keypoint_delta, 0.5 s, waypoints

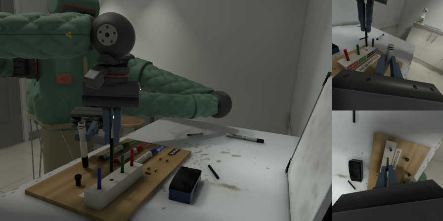R -105 179 515, 0 100 0, -100 0 -5, 7. L -198 212 615, 3 24 -97, -100 -1 -3, 15. Base. Camera 320, 1 22 98, 100 -5 0

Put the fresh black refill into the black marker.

R459405515503498527493497529 L500500500516500501486500500 B500500500
